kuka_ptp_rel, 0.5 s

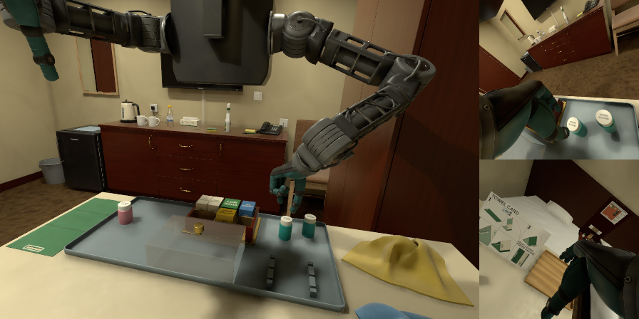R joints 90 33 -83 94 -122 79 -118, 629 -92 1212, 0 0 -100, 100 0 0, 96, tips 15 -12 123, 21 106 124, 4 106 125, -13 107 122. L joints 31 68 -65 113 97 -76 -104, 282 261 912, -1 -1 -100, 75 66 -1, 22, tips 15 -21 125, 16 -72 125, 6 -43 74, -10 -40 66. Torso joints 489. Camera 862 239 1204, -94 -18 -30, -20 98 4

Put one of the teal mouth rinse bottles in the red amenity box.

R: PTP_REL {A1 -0.03, A2 -0.02, A3 -0.02, A4 0.02, A5 -0.03, A6 -0.02, A7 0.05}
L: PTP_REL {A1 1.08, A2 -1.25, A3 -2.93, A4 -2.76, A5 -0.01, A6 1.50, A7 -1.29}
L: GRIP(22.9)
L: SET_thumb({thumb_x 0.0, thumb_y 0.0, thumb_z -1.0})
